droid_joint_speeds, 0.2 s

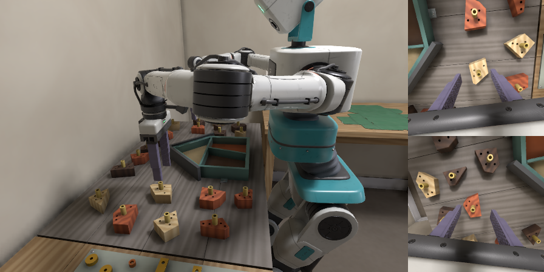R joints 99 58 -98 101 -85 89 -117, 463 -307 101, 0 1 -100, 37 93 0, 72. L joints 103 48 -102 100 98 -86 52, 471 237 102, -1 0 -100, -2 100 0, 72. Torso joints 330. Base. Camera 235 804 452, 17 -91 -38, -99 -16 -4

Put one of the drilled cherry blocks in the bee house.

[-0.03, 0.01, -0.09, -0.11, -0.05, -0.06, -0.04, 0.44, -0.09, 0.00, -0.04, -0.14, -0.06, 0.08, -0.14, 0.44, 0.005, 0.000, 0.000, 0.00]
